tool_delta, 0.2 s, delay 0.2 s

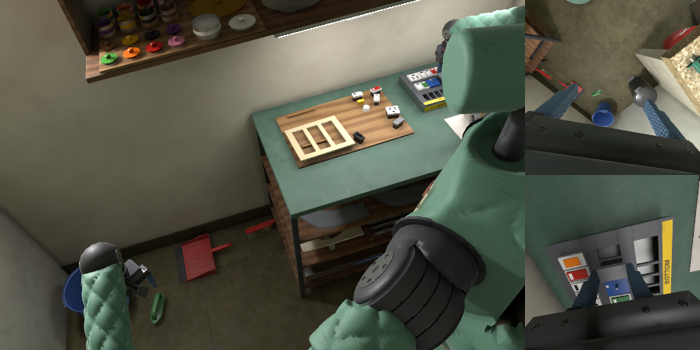R 636 1172 1476, -1 100 1, 26 1 -96, 45. L -455 981 440, 0 100 0, -65 0 -76, 110. Base. Camera 2076, -9 76 64, 99 12 0

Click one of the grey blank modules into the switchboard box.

R499500527500500500490 L500501500 B500500500
